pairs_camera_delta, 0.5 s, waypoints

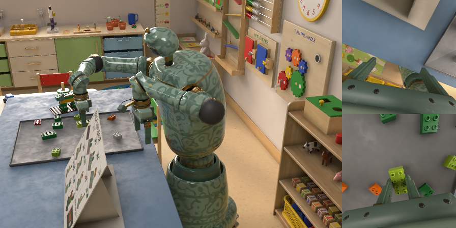R -415 38 1877, 0 90 43, -38 -40 84, 31. L -111 78 1542, 0 90 43, -39 -39 83, 110. Base. Camera 893, 0 -90 -43

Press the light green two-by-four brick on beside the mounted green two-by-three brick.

R: position x=-77 y=-128 z=+128 rotation rx=-0.3 ry=-5.3 rz=-2.7 grip=-30 | L: position x=+0 y=-1 z=+1 rotation rx=-0.1 ry=+0.0 rz=+0.0 | base forward=+0 left=+0 turn_left=+0.0
